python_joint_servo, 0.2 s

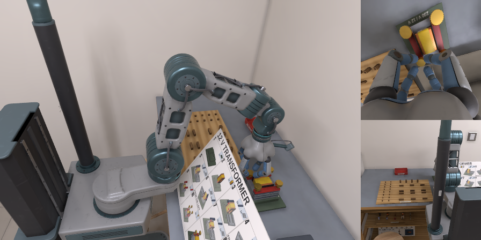R joints -7 6 4 119 0 57 156, 540 23 108, 0 0 -100, -91 -42 0, 26, tips 0 -22 156, 22 0 156, 0 23 156, -23 0 156. Torso joints 576. Base. Camera 186 -508 764, 13 79 -60, 99 -15 2
arm.servo_j([-0.119, 0.110, 0.074, 2.076, -0.002, 0.991, 2.716])
arm.gripper.move(0.026)
arm.move_thumb(0.000, -0.022, 0.156)
arm.move_index(0.022, 0.000, 0.156)
arm.move_middle(0.000, 0.023, 0.156)
arm.move_ring(-0.023, 0.000, 0.156)
torso.move(0.576)
base.move(0.000, 0.000, 0.000)

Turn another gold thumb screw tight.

arm.servo_j([-0.105, 0.090, 0.043, 2.027, -0.002, 1.072, 2.625])
arm.gripper.move(0.030)
arm.move_thumb(0.000, -0.025, 0.157)
arm.move_index(0.024, 0.000, 0.157)
arm.move_middle(0.000, 0.025, 0.157)
arm.move_ring(-0.024, 0.000, 0.157)
